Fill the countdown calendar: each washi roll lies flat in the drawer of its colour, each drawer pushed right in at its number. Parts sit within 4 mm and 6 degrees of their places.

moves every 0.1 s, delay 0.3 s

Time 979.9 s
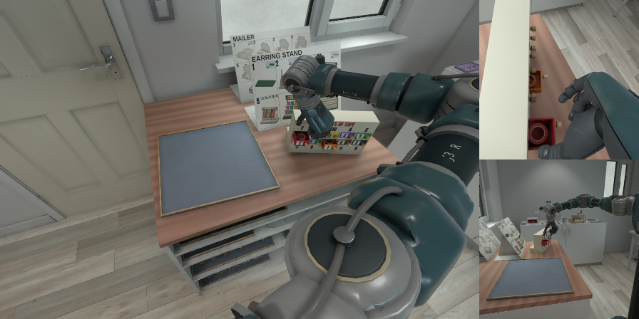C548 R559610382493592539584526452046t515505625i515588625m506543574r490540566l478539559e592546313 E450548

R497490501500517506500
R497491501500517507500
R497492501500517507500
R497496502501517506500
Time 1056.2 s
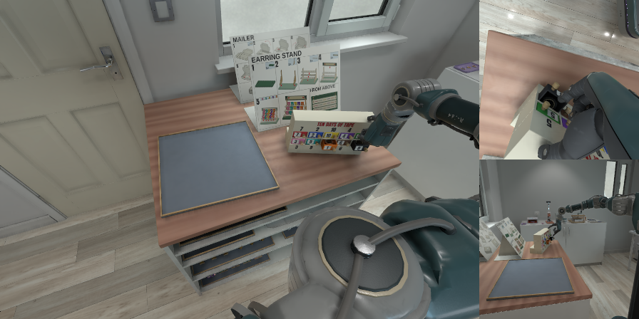C548 R610616386503557582498582443049t515504625i515591628m507543574r490540566l479539559e607548282 E450548

hold
Rt500512501i500498501m500500499r500500499l501500499
Rt501527499i501483501m500500497r500500497l501500497
Rt502538495i502467499
R499500499499500500500t500491499i500511497m500500501r500500501l500500501
Rt499497500i498509499
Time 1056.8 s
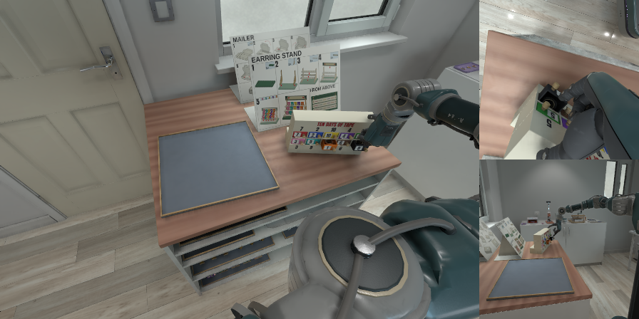C548 R610616386503557582498582443051t515502625i515593627m507543574r490540566l479539560e607548282 E450548

Rt499508499i499502497
Rt499509499i499494498
Rt500503499i500504498
Rt500495500i500514500
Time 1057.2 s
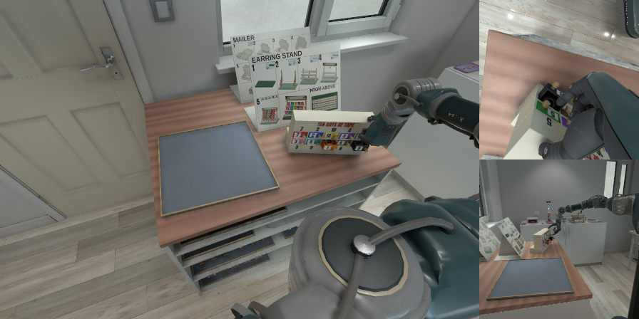C548 R610615386503558582498582442044t515507625i515587627m507543573r490540566l479539559e607548282 E450548

Rt500491500i500513500
Rt500499500i500501500
R498499500t500496500i500501500
Rt500495500i500504500
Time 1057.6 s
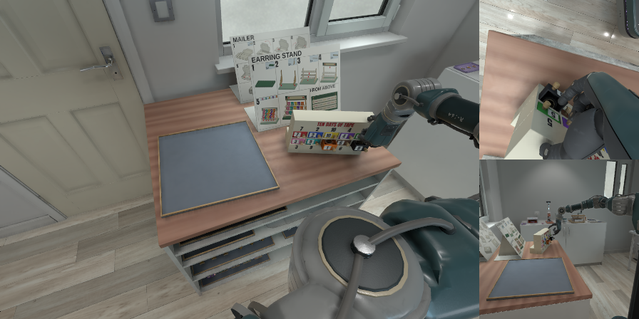C548 R610616386503558582498582442043t515507624i515587625m507543574r490540566l479539560e607548282 E450548

hold
hold
hold
hold
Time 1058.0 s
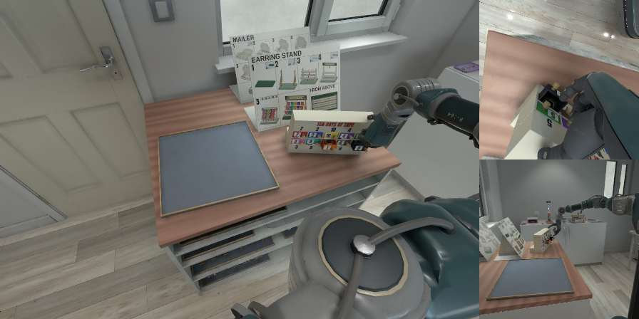C548 R610616386503558582498582442053t515501624i515593626m507543574r490540566l479539560e607548282 E450548

hold
R499503499
R499507499502500499500
R499510499503500499500
R499512498504500500500
R499513498504500500500
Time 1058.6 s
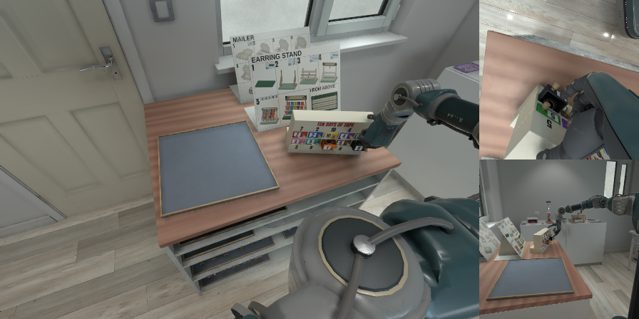C548 R610617386503558582498582442057t515498624i515596626m507543574r490540566l479539560e607548282 E450548

R499514499504500500500t501505501e501510497
R498513499503500500500t501510502e501511497
R499512499502500500500t501513502e501509500
R499508500502500499500t500517503e500504499
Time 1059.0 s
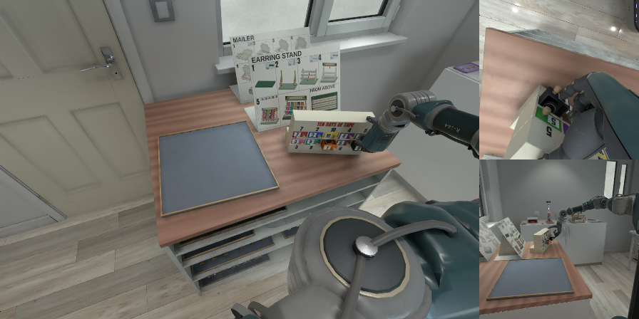C548 R610620386504552585498586448065t514489623i515596626m507543574r490540566l479539560e608549281 E450548

R499505501502501499500t500520503e500503501
R499504501502501500500t500523503e500503500
R499503501501500500500t500524502
R500504501501500500500t500525502i500496501
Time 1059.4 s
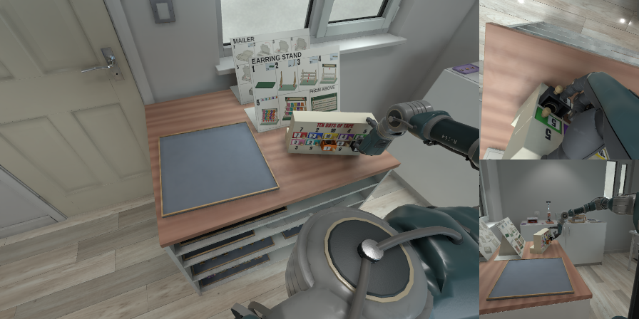C548 R610622387504545589499589455069t515486622i515597625m507543574r490540566l479539560e609552279 E450548

R500505501502500500500t500525501i501494501
Rt500525501i501492502
Ri501491502
Ri501490502
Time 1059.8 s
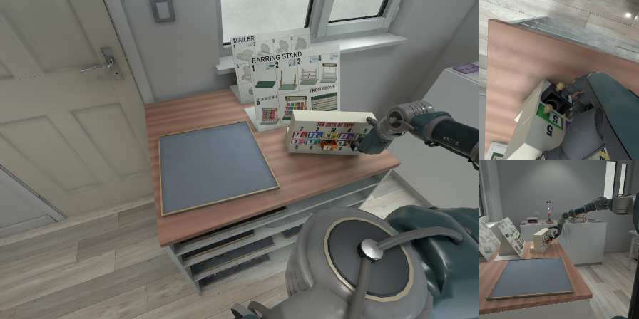C548 R611621388504542591499591458066t515492623i514601624m507543574r490540566l479539560e609552278 E450548

Ri501489502
Ri501488502
R499506500500500500500t499524501i501488502
R499506501502500500500i501487502
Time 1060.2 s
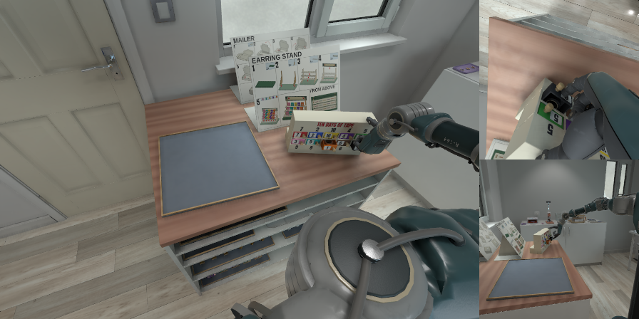C548 R611621388504540591499592460064t515493624i515600624m507543574r490540566l479539560e609553278 E450548

Ri501486502
Ri501486502
Rt499524502i501485502
hold
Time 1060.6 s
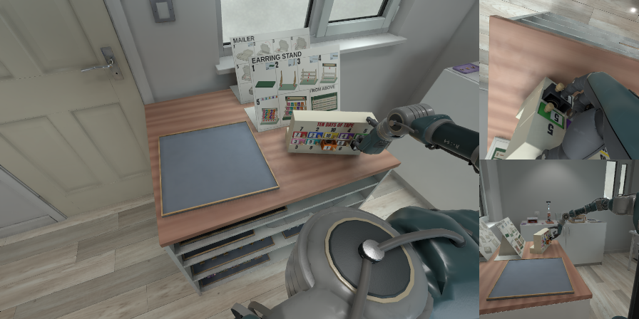C548 R610621388504538592499592462063t515493624i515599624m507543574r490540566l479539560e609553277 E450548

Ri501485502
R499504501501500499500i501485502
R499504501502500499500t499527502
R499504502503500499500i501485502
R499504502503500500500t500528502
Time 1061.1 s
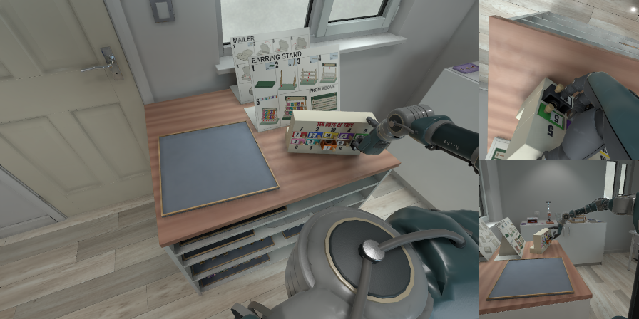C548 R610621388504538592498592462064t514491623i515597625m507543574r490540566l479539560e609553277 E450548

Ri502485502
hold
Ri502485502
R499503501500500499500
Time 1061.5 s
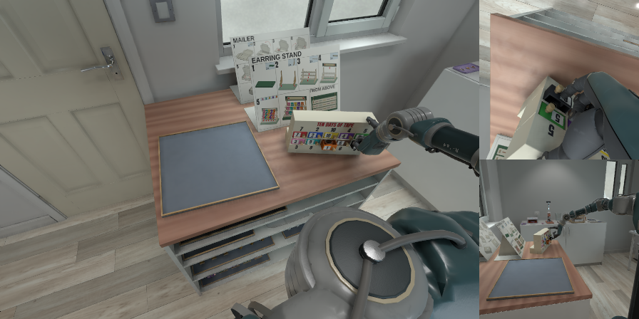C548 R611621388504535594499594465064t514492623i515597625m507543574r490540566l479539560e609554276 E450548

hold
hold
R499504501502500499500i501484502
R499504502503500499500
R499505502504500500500t500527502
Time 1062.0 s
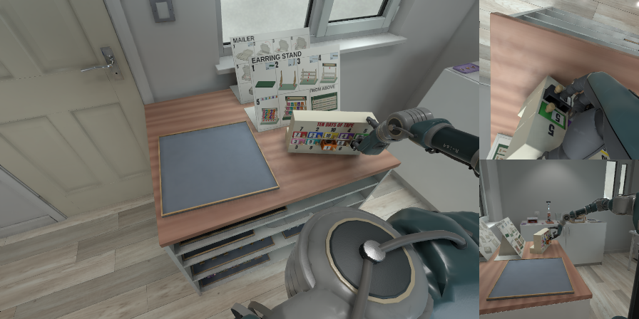C548 R611621388504535594499594465063t514492623i515596625m507543574r490540566l479539560e609554276 E450548

R499505502505500500500
R499504502505500499500
R499504502504500499500
R499504502504500499500i502486501
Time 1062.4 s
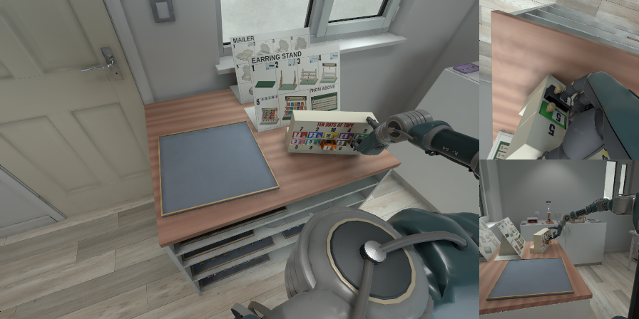C548 R611622389504531595499595469063t514492623i515595626m507543574r490540566l479539560e610555275 E450548

R499505502505500499500t500526503
R499505502505500499500
R499505502505500500500t500526502i501490500
Ri500493500
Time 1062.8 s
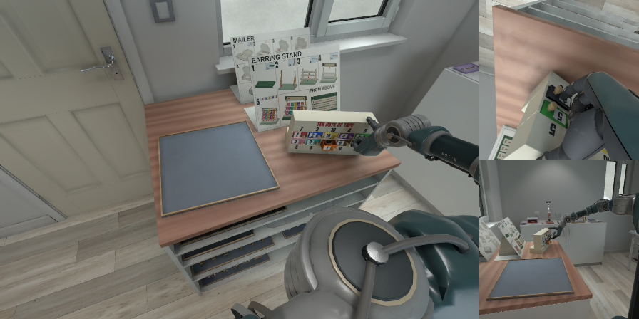C548 R611622389504526597499597474062t514492623i515594626m507543574r490540566l479539560e610556274 E450548

Rt500526502i500494500
Rt500527502i500495501
Rt501527502i500496501
Rt501528502i500497501
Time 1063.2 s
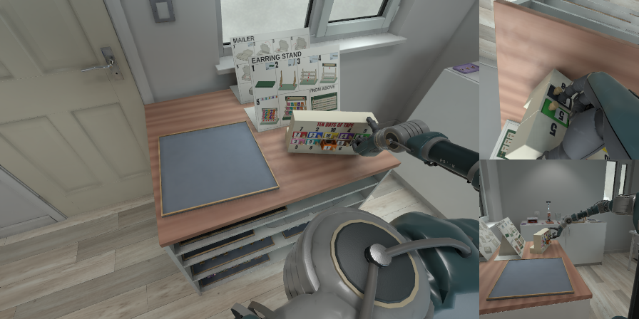C548 R611622390504520598499598480059t514493624i516590626m507543574r490540566l479539560e610558273 E450548

R498504498500500500500i500498500
R498503496498500500500t501526502i499501500
R499497496496500500500t501526502i499503500
R499490496494500500500i499504500
R499489497493500500500i500505499
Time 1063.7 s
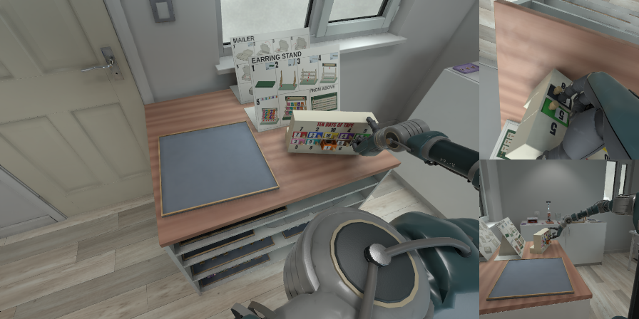C548 R610622390504521598499598480059t514493624i516590626m507543574r490540566l479539560e610558273 E450548

R499491498494500500500i500504499
R499495498496500500500t500513500
Rt501508500
Rt501504500
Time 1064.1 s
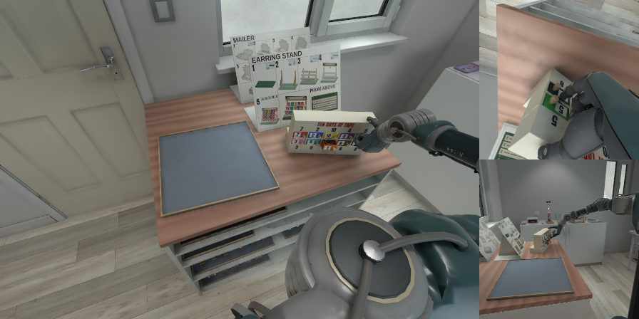C548 R610618389504528596499596472049t515506626i515596626m507543574r490540566l479539560e610554273 E450548

Rt501501500
R499500498t501499500
R498498495t501497500
R498495492t501495499
R498491488499499499500t500492499e501498491
